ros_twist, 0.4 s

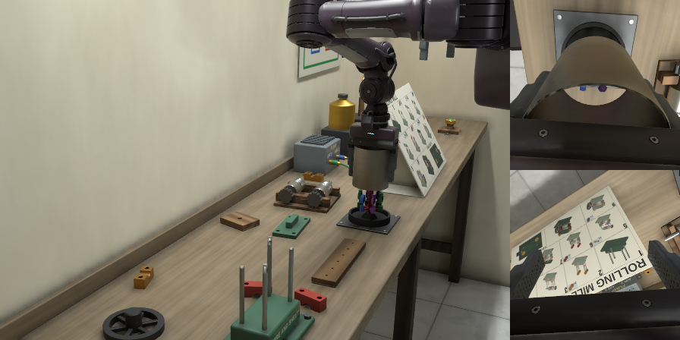R 449 -214 398, 0 0 -100, 0 100 0, 110. L 389 98 129, 0 0 -100, 92 40 0, 89. Base. Camera -541 1198 554, 75 -59 -28, -62 -79 1

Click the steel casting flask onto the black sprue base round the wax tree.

right_twist: {linear: {x: 0.000, y: 0.002, z: 0.000}, angular: {x: 0.00, y: 0.00, z: 0.00}}
right_gripper: {position: 0.110}
left_twist: {linear: {x: -0.002, y: -0.011, z: -0.008}, angular: {x: 0.00, y: 0.00, z: 0.00}}
left_gripper: {position: 0.079}
cmd_vel: {linear: {x: 0.000, y: 0.000}, angular: {z: 0.000}}
